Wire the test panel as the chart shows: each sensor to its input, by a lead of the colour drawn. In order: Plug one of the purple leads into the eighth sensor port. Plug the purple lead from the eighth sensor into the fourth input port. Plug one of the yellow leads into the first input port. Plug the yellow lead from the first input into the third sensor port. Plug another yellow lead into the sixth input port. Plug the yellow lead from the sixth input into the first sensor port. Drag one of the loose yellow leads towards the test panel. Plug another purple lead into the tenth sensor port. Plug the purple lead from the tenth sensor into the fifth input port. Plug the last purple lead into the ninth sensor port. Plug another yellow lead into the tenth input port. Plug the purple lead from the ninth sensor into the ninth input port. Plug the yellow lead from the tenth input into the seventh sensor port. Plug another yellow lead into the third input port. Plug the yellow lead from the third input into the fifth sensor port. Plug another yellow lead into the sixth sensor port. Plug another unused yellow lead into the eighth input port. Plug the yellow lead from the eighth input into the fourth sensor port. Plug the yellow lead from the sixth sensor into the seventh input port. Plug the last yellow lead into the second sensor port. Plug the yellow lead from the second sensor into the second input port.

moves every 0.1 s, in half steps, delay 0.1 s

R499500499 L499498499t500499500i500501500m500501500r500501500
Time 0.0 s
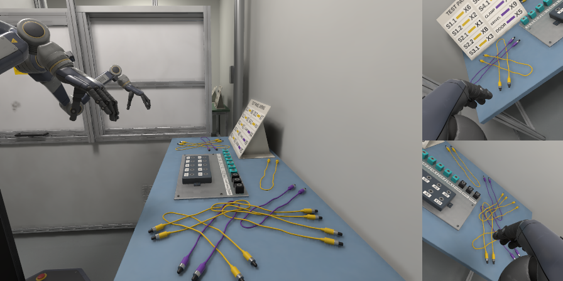C514 R414520417500600500600500506096t515488623i521606624m504606625r487607622l472604602e356509355 L387537598500600500400500494096t515512623i521394624m504394625r487393622l472396602e309528563

L498496490500502500500t500491501i500509501m500509500r500509500l500507504
L498494475500504500500t500488501i500513501m500512500r500512500l500509505
R497498497 L500500446500510500500t500485501i500513501m500512500r500512500l501509504
L501510418500518500500t500487500i500512500m500512500r500512500l501510504
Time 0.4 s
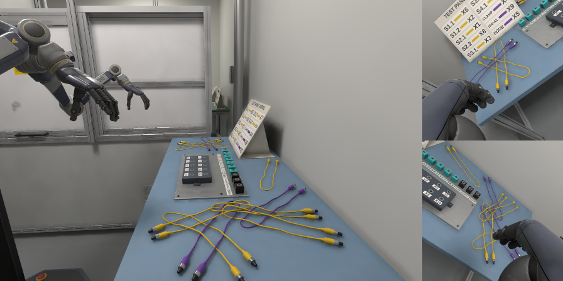C514 R414520417500600500600500506096t515488623i521606624m504606625r487607622l472604602e356509355 L387536596500600500400500495086t515504624i521404625m504402625r487402622l472402605e309529562

L504518396500526500500t500488500i500511500m500512500r500512500l500508502
L504526384500530500500t500487500i500510500m500512500r500512500l500513501
L504530378500532500500t500488500i500511500m500512500r500512500l500512500e494532455
L503530379500530500500t500490500i500512500m500512500r500512500l500512500e494528455
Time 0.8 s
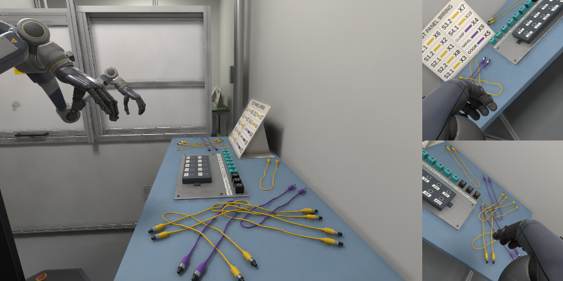C514 R414520417500600500600500506096t515488623i521606624m504606625r487607622l472604602e356509355 L388541571500600500401500516051t515485625i521420626m504419625r488419622l473418609e309536554

L502528387500526500500t500491500i500513500m500512500r500512500l500512500e497528455
L502526392499522499500t500491500i500506500m500511500r500510500l500507500e500524455
L501520408499516499500t500497500i500506500m500505500r500505500l500505500
L502512425499508501500t500496500m500503500r500503500l500503500
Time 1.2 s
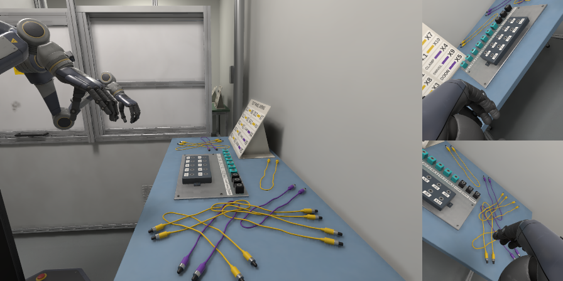C514 R414520417500600500600500506096t515488623i521606624m504606625r487607622l472604602e356509355 L389547549500600501406500533028t515475625i521433626m504433626r487432622l472430609e307542543

L501508445t500497499i500504499
L499504465500502500500t501488497i500507498m500504499
L499500483t500499500i500499500m500501500
Li500498501
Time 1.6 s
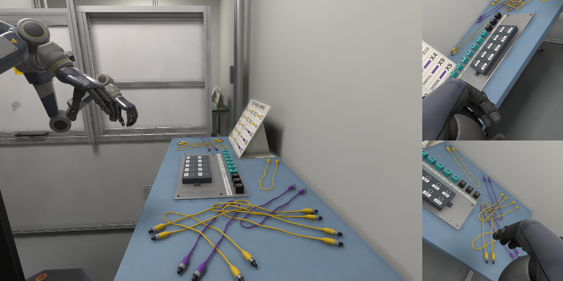C514 R414520417500600500600500506096t515488623i521606624m504606625r487607622l472604602e356509355 L390549536500600501407500537014t516467623i521439624m504437625r488435622l472433609e308545537

L497500500
Li500499500m500499500
hold
hold
hold
L497498500
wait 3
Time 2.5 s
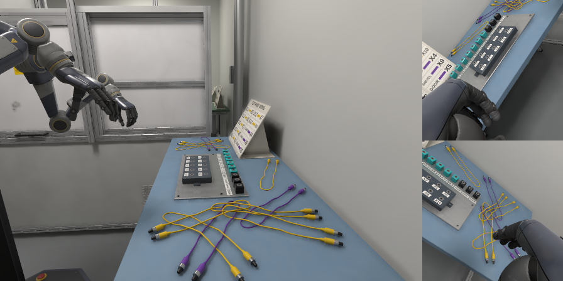C514 R414520417500600500600500506096t515488623i521606624m504606625r487607622l472604602e356509355 L390549536500600500407500537020t515471624i521436625m504436625r488435622l472433609e308545537

Lt500502501i500497501m500501499
Lt500511502i499486503m500510492r500506497l501502500
Lt500525502i497472502m501520474r501519483l504515493
Lt500534499i495466498m502519459r503526461l507527476
Lt500530496i495475495m502509465r502516457l506523462
Lm501500479r501504467l502510463
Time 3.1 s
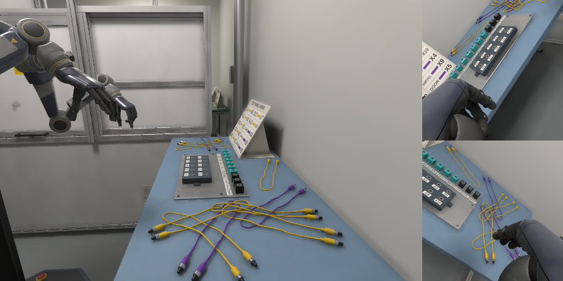C514 R414520417500600500600500506096t515488623i521606624m504606625r487607622l472604602e356509355 L390549536500600500407500537048t515495627i518407628m505456597r489456601l477451599e308545537

Lt500507498i499494498m500499491r500499486l500500479
Lm500499495r500500497l500500492
Lm500500498r500500498l500500498
Ll500500498
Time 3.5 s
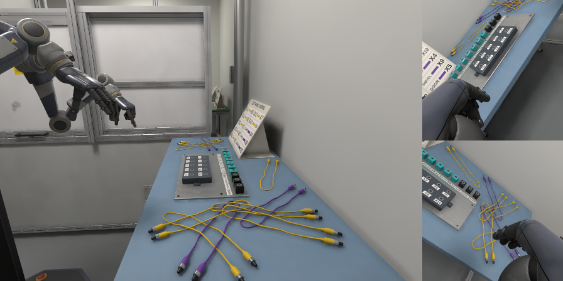C514 R414520417500600500600500506096t515488623i521606624m504606625r487607622l472604602e356509355 L390549536500600500407500537071t515512623i515395624m506456575r490460569l479461563e308545537

Ri499500500m500495500r500499500 Lr500500498l500500498
Ri497500500m500471496r500482501l500495503 Lr500500498l500500498
Ri495500500m501447477r501452490l503467506
Rm502449460r502439461l507440489 Lr500499499
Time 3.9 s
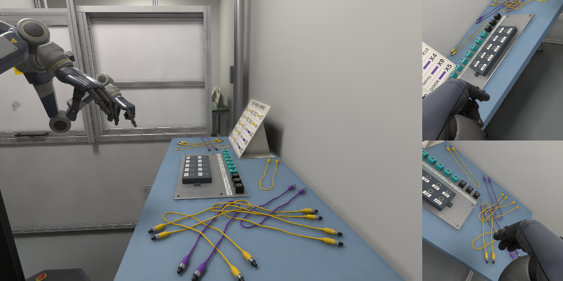C514 R414520417500600500600500506093t515488623i519606624m504585623r488594623l472600605e356509355 L390549536500600500407500537072t515512623i515394624m506456574r490460567l479461561e308545537

Ri497500500m502471456r502458450l507444459
Rl502473455
Rr501498482l501496474
Rm500499497
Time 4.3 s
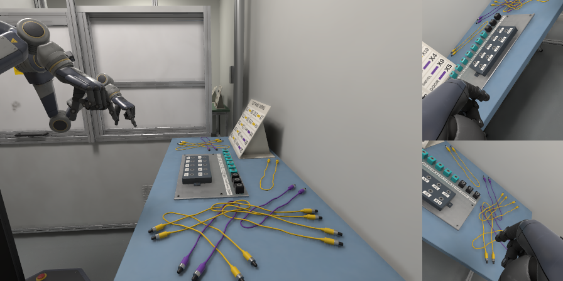C514 R414520417500600500600500506072t515488623i515605624m506544576r490540572l478538566e356509355 L390549536500600500407500537072t515512623i515394624m506456574r490460566l478461560e308545537

Rr500500498l501500498
Rr500500498 B503502500
Rl500500498 B509507500
Rr500500498l500500498 L499500501 B516512500
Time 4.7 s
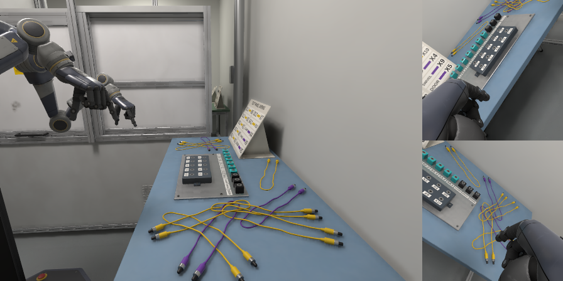C514 R414520417500600500600500506072t515488623i515605624m506543574r490540567l479539562e356509355 L390548536500600501407500537072t515512623i515394624m506456574r490460566l478461560e308545537

Rl500500498 B522517500
B529522500
B535526500
B540529500
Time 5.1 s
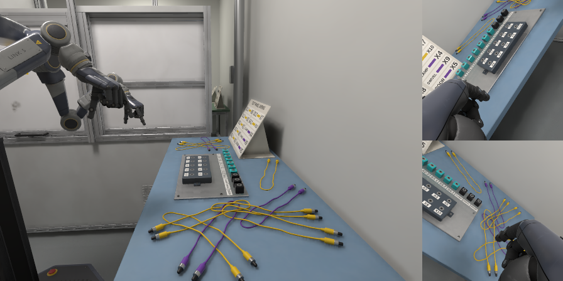C514 R425520426500600500600500506072t515488623i515605624m506543574r490540566l479539560e365509363 L401549545500600501407500537072t515512623i515394624m506456574r490460566l478461560e317545545

B544533500
B548536500
B551538500
B553540501
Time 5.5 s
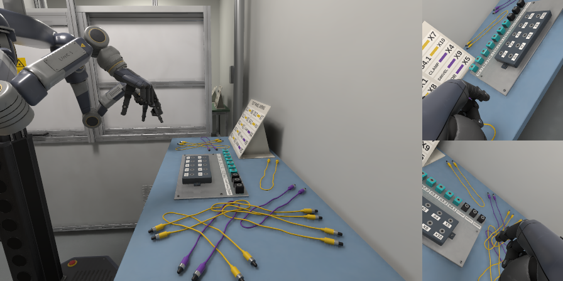C514 R444520442500600500600500506072t515488623i515605624m506543574r490540566l479539560e384509379 L420549561500600501407500537072t515512623i515394624m506456574r490460566l478461560e335545561

B554541501
B555541500
B555541500
B554541500
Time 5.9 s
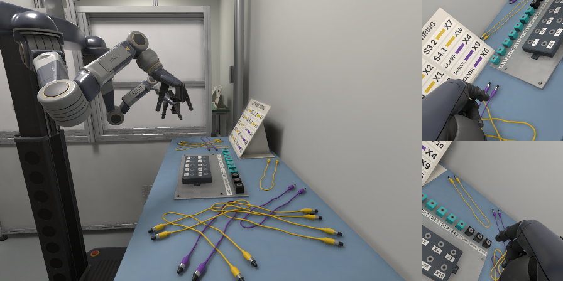C514 R467520463500600500600500506072t515488623i515605624m506543574r490540566l479539560e407509398 L443549581500600500407500537072t515512623i515394624m506456574r490460566l478461560e358545580

B552539500
B549537500
B545534500
B541531500
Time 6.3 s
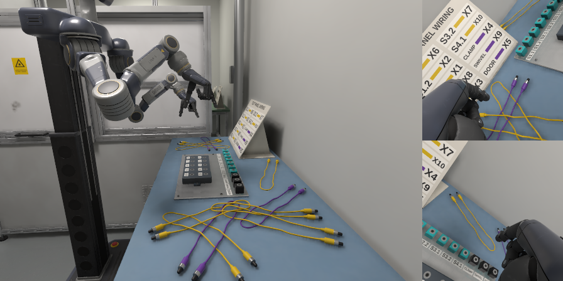C514 R489520481500600500600500506072t515488623i515605624m506543574r490540566l479539560e429509417 L465549600500600500407500537072t515512623i515394624m506456574r490460566l478461560e380545599

B536527500
B531523500
B525518500
B518513500
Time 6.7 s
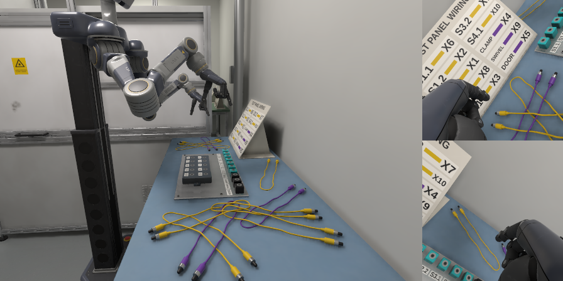C514 R503520494500600500600500506072t515488623i515605624m506543574r490540566l479539560e444509430 L479549612500600500407500537072t515512623i515394624m506456574r490460566l478461560e395545612

B511509500
hold
hold
hold
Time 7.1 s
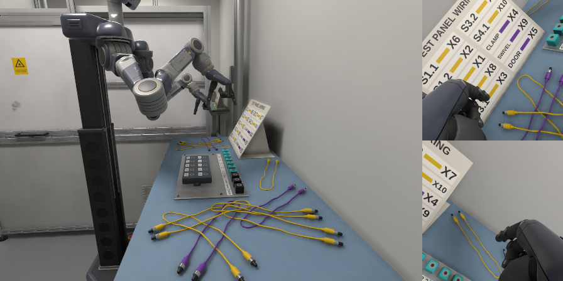C514 R507520497500600500600500506072t515488623i515605624m506543574r490540566l479539560e449509435 L483549616500600500407500537072t515512623i515394624m506456574r490460566l478461560e401545616

hold
hold
hold
hold
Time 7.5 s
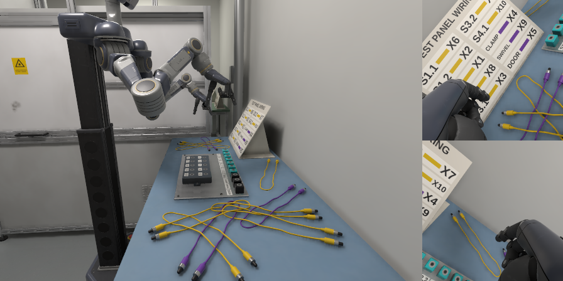C514 R507520496500600500600500506072t515488623i515605624m506543574r490540566l479539560e449509435 L483549615500600500407500537072t515512623i515394624m506456574r490460566l478461560e401545616

hold
hold
hold
Rt500503501i500493502 L499502492500504500500t500497501i500503501
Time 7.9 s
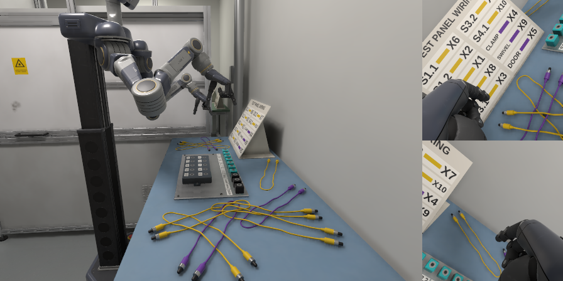C514 R507520497500600500600500506072t515488623i515605624m506543574r490540566l479539560e449509435 L483549615500600500407500537072t515512623i515394624m506456574r490460566l478461560e401545616

Rt500511501i500484501 L502506486501508499500t500489502i500511502
Rt500511501i500485501 L503508476501518499500t500489501i500511501
Rt500512500i500490499 L502510470504530498500t500489500i500512497
Rt500511500i500488500 L503512463505542497500t500492496i500511491
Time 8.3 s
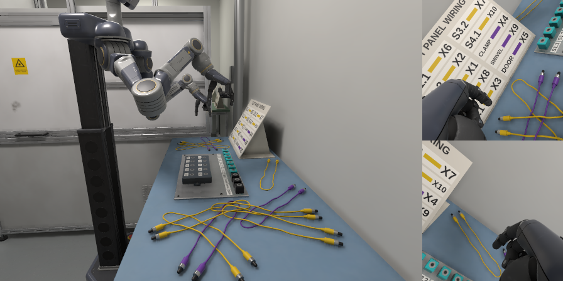C514 R507520497500600500600500506053t515499624i515589625m506543574r490540566l479539560e449509435 L483550611501600501412500547055t515501625i515406625m506456574r490460566l478461560e401545616

Rt500512500i500487500 L503514460504548496500t500490491i501514483
Rt500513500i500487500 L503516460504552496500t501488483i501511486
Rt500511500i500488500 L505518461505554494500t501491486i501510492
Rt500510500i500495500 L505518461504554493500t501489491i501510498
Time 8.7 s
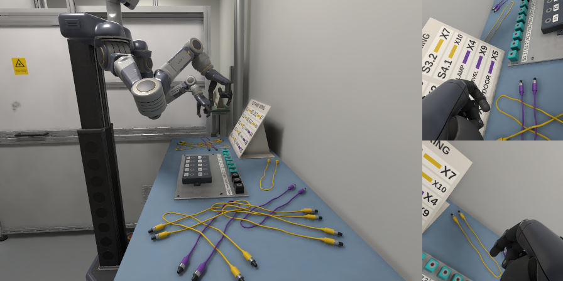C514 R507520496500600500600500506030t515514624i515574625m506543574r490540566l479539560e449509435 L485554603505600505435500576032t516487612i516424608m506456574r490460566l478461560e403544619

Rt500509500i500495500 L503516460502554494500t501490497i501505500e521486527
Rt500509500i500496500 L502516462502552494500t501490499i501505500e524484527
Rt501507499i501489498m500500499r500500499l500500499 L503518463501550493500t500497499i501505498m500500499r500500499l500500499e527486521
Rt500502500i500498500m500500501r500501500 L503518463501550493500t499503500i500502500m500500499r500501500
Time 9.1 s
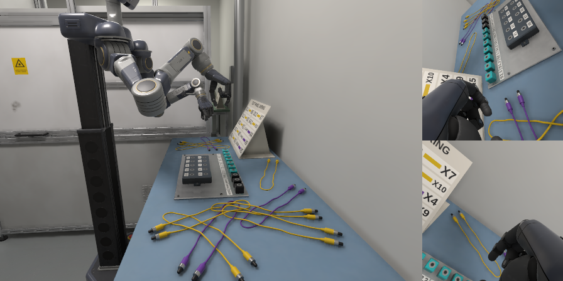C514 R507520497500600500600500506015t515525625i515567625m506543574r490540566l479539560e449509435 L486558594512599504471500596016t517475607i518432608m506456574r490460566l478461560e408541624

Rt500507498i500493498m500501500 L505518464501552493500t500499500m500500501r500501500
Rt501518495i502484495m500500497r500501498l501501498 L503520463499554492500m500500501r500500501
Rt499500501i499503501m500500501r500499500l501500500 L503522463498554493500i500501500r500499500
Rm500500501r500499501l500500501 L505524461498552493500t500493498i501508497m500500498r500499498l501500499
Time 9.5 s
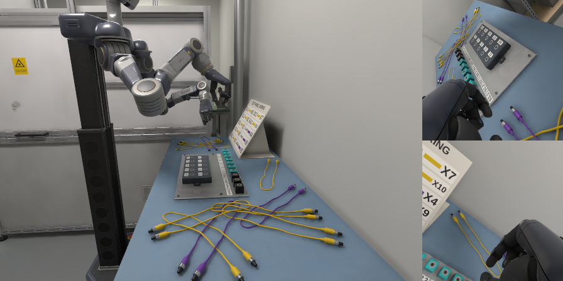C514 R507520497500600500600500506000t516537621i517553622m506544572r490541565l479539558e449509435 L488562586518598498511500599014t517474606i517433608m506457575r490460566l478461559e415538627

L505526461498552493500t500499500i500501500m500500499r500499500l501500500
Rt500496500 L503530463498550493500i499498501r500500501
L505530464495546493500m500500501r500500501l500500501
Ri500501500 L505532467497538495500i500498500
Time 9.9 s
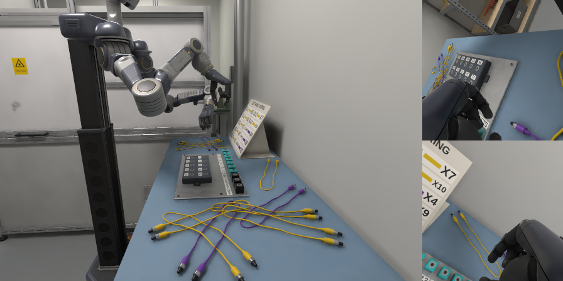C514 R507520496500600500600500506012t515528624i515565626m506544574r490540566l478539560e449509435 L490569577520597489548500588012t517472606i517434608m506457574r490460566l479461559e424534628

L505534470498530496500
L503536476497520497500e524492491
L500534482499510499500e514496493
L499526492
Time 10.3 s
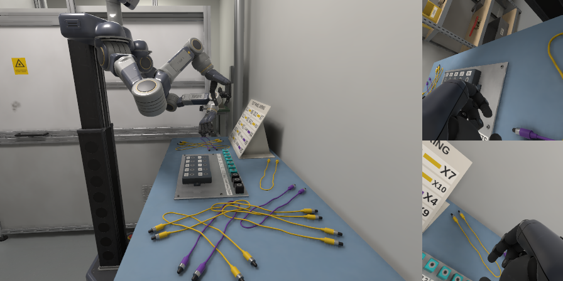C514 R507520496500600500600500506012t515528624i515566626m506544574r490540566l478539560e449509435 L491577570519597483565500576013t517473606i518433607m506457574r490460566l479461560e431532626

L497518497
hold
hold
hold
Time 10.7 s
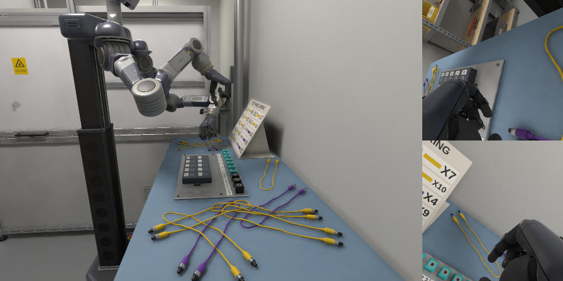C514 R507520496500600500600500506012t515528624i515566626m506544574r490540566l478539560e449509435 L491580570519597483565500576013t517473606i518433607m506457574r490460566l479461560e432533625

hold
hold
R496498502
L499500499
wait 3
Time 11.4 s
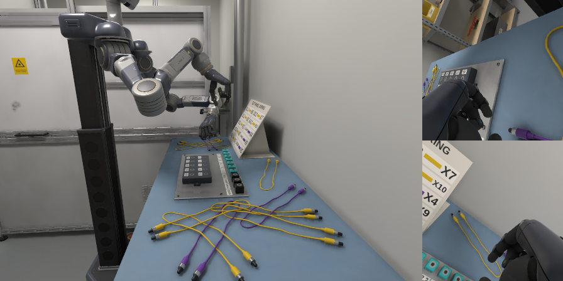C514 R507520497500600500600500506012t515528624i515566626m506544574r490540566l478539560e449509435 L491580569519597483565500576013t517473606i518433607m506457574r490460566l479461560e432533625

L503512500t500502500i500498500
L508528499
L506542500t500502500
L500550500
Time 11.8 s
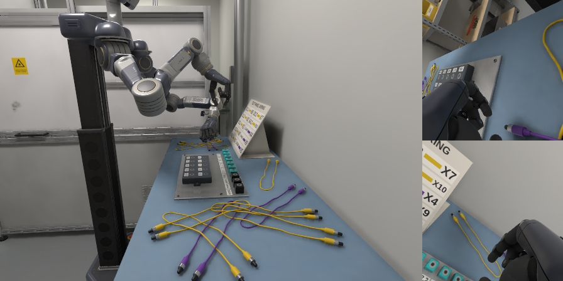C514 R507520497500600500600500506012t515528624i515566626m506544574r490540566l478539560e449509435 L492583569519597483565500576015t517474606i518432607m506457574r490460566l479461560e432533624

L497548500
L497542500
L497528500
L497516500
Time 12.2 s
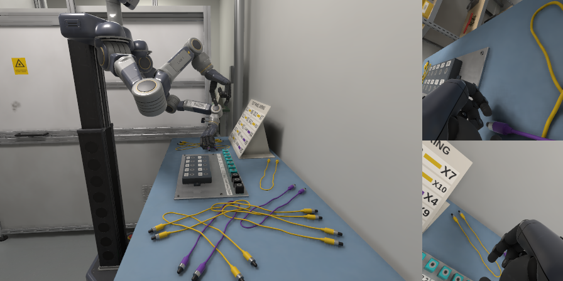C514 R507520497500600500600500506012t515528624i515566626m506544574r490540566l478539560e449509435 L492595569519597483565500576016t517475606i518431608m506457574r490460566l479461560e432534621

L497510500
L496506499
L497508497
L499508499
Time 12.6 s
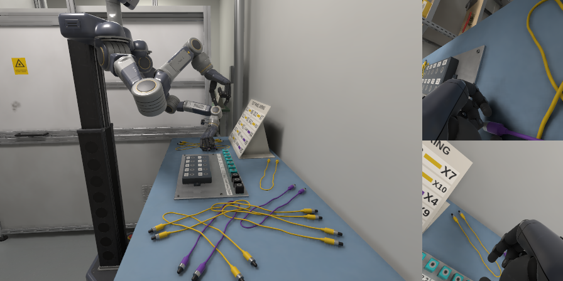C514 R507520497500600500600500506012t515528624i515566626m506544574r490540566l478539560e449509435 L492596569520597484565500576016t517475606i518431608m506457574r490460566l479461560e432535621

hold
L499504501i499499501
hold
Lt500495500i500504501
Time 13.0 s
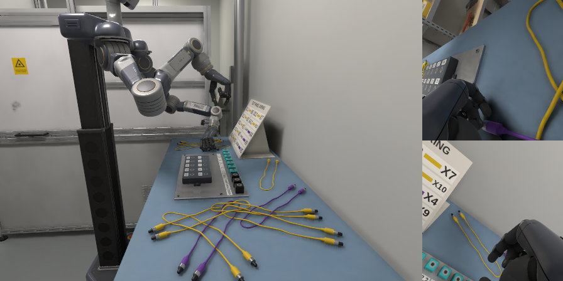C514 R507520497500600500600500506012t515528624i515566626m506544574r490540566l478539560e449509435 L492597569519597483565500576016t517475606i517432606m506457574r490460566l479461560e432535620

hold
hold
Li500504501
hold
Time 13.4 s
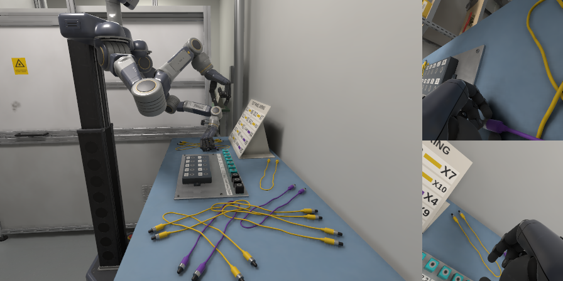C514 R507520496500600500600500506012t515528624i515566626m506544574r490540566l478539560e449509435 L492597569519597483565500576010t517471606i518435606m506457574r490460566l479461560e432535620

Lt500498500i500504501
L499504501t501497500i500499501
Lt501500500i500500501
Lt501498498i501503499m500500498r500500498l500500498
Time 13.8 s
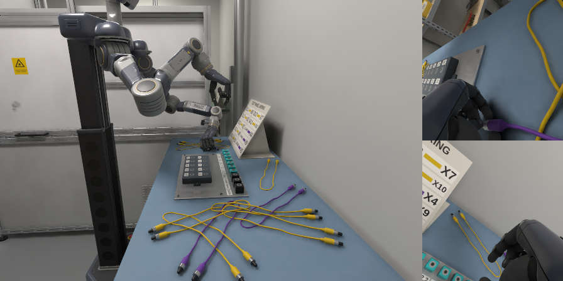C514 R507520496500600500600500506012t515528624i515566626m506544574r490540566l478539560e449509435 L492597569519597483565500576007t517469606i518437607m506457574r490460566l479461560e432535620

Lt501496498i501506498m500500497r500500497
Lt501495498m500500497r500500497l501500497
Lt501494499i501506499m500500497r500500497
Lm500500497r500500497l501499498
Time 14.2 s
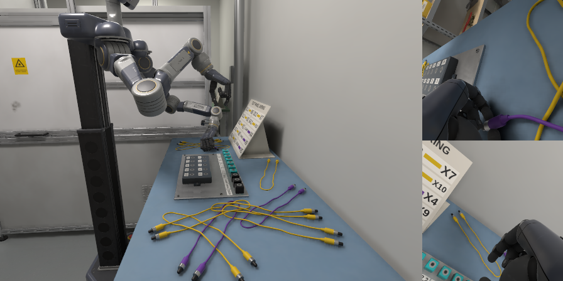C514 R507520496500600500600500506012t515528624i515566626m506544574r490540566l478539560e449509435 L492597569519597483565500576003t518467605i519440605m506457571r490460563l479461557e432535620

Lm500500497r500500497l500500498
L499500501t500494498i501506499m500500497r500500497l500500498
L499494501m500500497r500500497l500500498
L499484501i501507498m500500497l500499498
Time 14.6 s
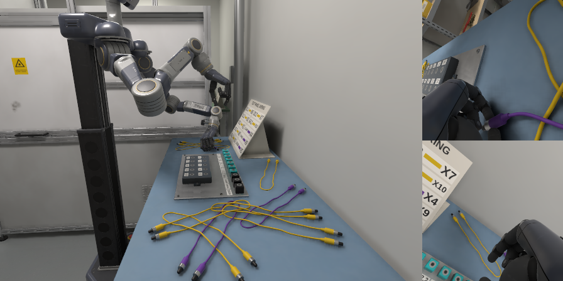C514 R507520497500600500600500506012t515528624i515566626m506544574r490540566l478539560e449509435 L492597569519597483565500576002t518465605i519440607m506457567r490460560l479460554e432535620

R497498500 L497472500m500500497r500499498l500499498
L497464500t500497499i500504498m500499498l500499498e502492513
L497462500t500498499i500503499r499499499l500499499e505490512
L497470500m500499500r499498500
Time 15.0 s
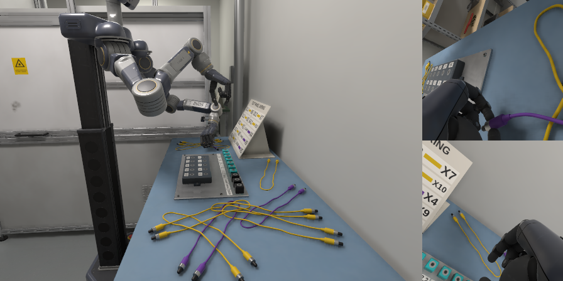C514 R507520497500600500600500506012t515528624i515566626m506544574r490540566l478539560e449509435 L492591569520597483565500576003t518466606i519441607m506456564r490459557l478459552e432534622

L497486500m500500501l500500501
hold
hold
hold
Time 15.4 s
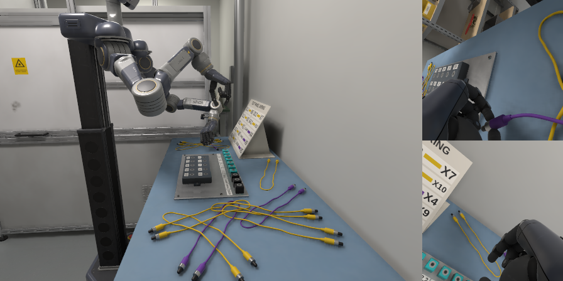C514 R507520497500600500600500506012t515528624i515566626m506544574r490540566l478539560e449509435 L492588569519597483565500576003t518466606i518441608m506456564r490457558l478459552e432533623

hold
hold
hold
R496492504499498499500 L499484499
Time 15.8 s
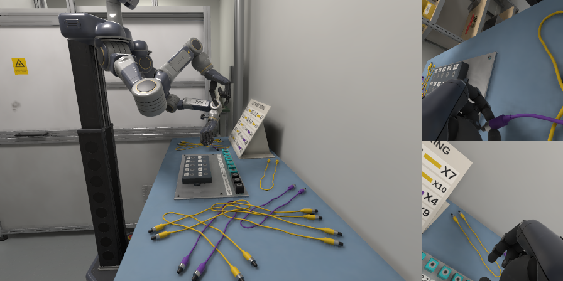C514 R507520496500600500600500506012t515528624i515566626m506544574r490540566l478539560e449509435 L492588569519597483565500576003t518466606i518441608m506456564r490457558l478459552e432533623

R495488512497492500500 L501468496501498501500t501495498i501505497
R493490520493480499500 L503456487505488510500t501494498i501506497m500500499r500500499l501500499
R492496525487470497500 L507450477506476521500t501493498i501506497
R492502527483460495500 L512450468508462531500m500499499
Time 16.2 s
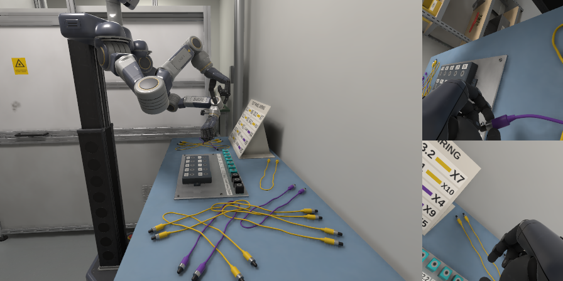C514 R506519499501600496599500517012t515528624i515566626m506544574r490540566l478539560e451507435 L493581567515598487560502580002t518466606i519442607m506456564r490457557l478459552e434532623

R491508532481452494500 L516458464510452541500r500499499l500499499
R489512533481450491500e504488498 L518464465506448545500
R489512530481450488500 L517470469500446545500
R488514529482448487500 L515474471496446544500
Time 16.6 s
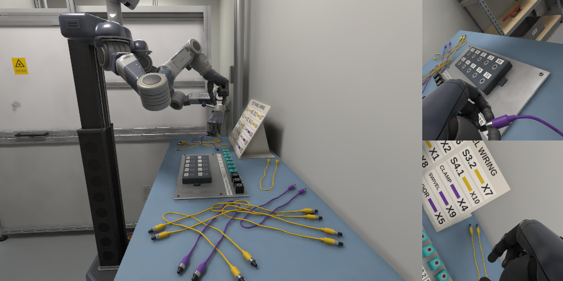C514 R505521506510598483586500550012t515528624i515566626m506544574r490540566l478539560e453505435 L496572559488599492526511596002t518466607i519442607m506455563r490457556l478458551e442529619

R485516529485448487500 L515476471491448543500e511496488
R486516528486450485500 L514480472484448542500e501504493
R487518526488450484500 L513484474481448539500
R487520526489450482500 L511486472478448540500
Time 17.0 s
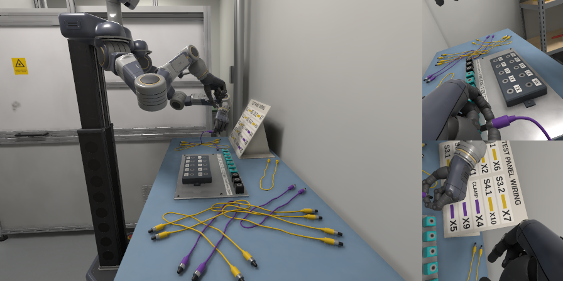C514 R503524512529593479560500580012t515528624i515566626m506544574r490540566l478539560e451505434 L499567552462589474481520596002t518466607i519442607m506455563r490457556l478458551e444528616

R487522526490450481500e478508486 L510484471473448537500
R489524525492450479500e474506485 L510486471468448533500
R489524525494450479500 L509488468466448529500
R489528525497452479500 L508488464465448525500t501494497m500500499
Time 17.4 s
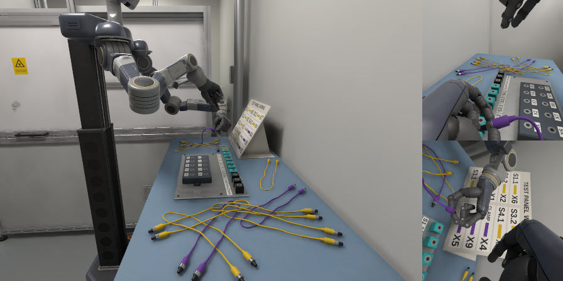C514 R502529518549586487526500597012t515528624i515566626m506544574r490540566l478539560e446507431 L501563544457567440440528575002t518466607i519442607m506455563r490457556l478458551e436535614

R490532523499454480500 L506490463465450522500t501493496i501506497
R494534522499460483500 L507490458466456518500
R497536519501468487500 L507492456468462512500t501494497
R498538517501478493500 L509494454478474507500
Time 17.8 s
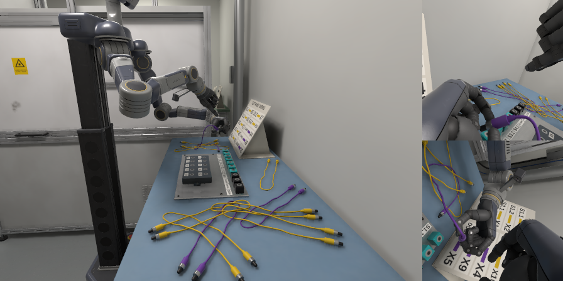C514 R501536524562578504493500600012t515528624i515566626m506544574r490540566l478539560e440509428 L504560534475542413414532540002t518465606i519442607m506455562r490457556l478458551e422544606

R499536513501488496500 L510496455489484504500t501492496i501508496
R499528510 L509496465t501493497i501507497r500500499
R500518506 L504496477499498499500t501494497i501506497
L499498489
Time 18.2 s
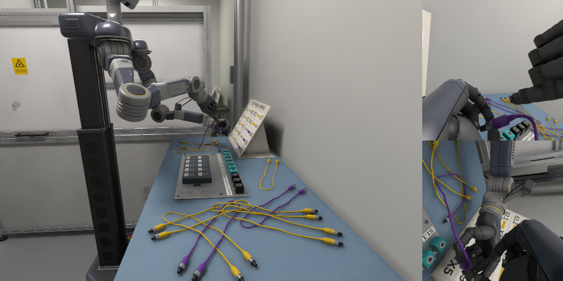C514 R502543526564577510486500599012t515528624i515566626m506544574r490540566l478539560e438512429 L507559525483534408410532529002t517465606i518442607m506455562r490457556l478458551e418546601

L497498497
L497498500
hold
hold
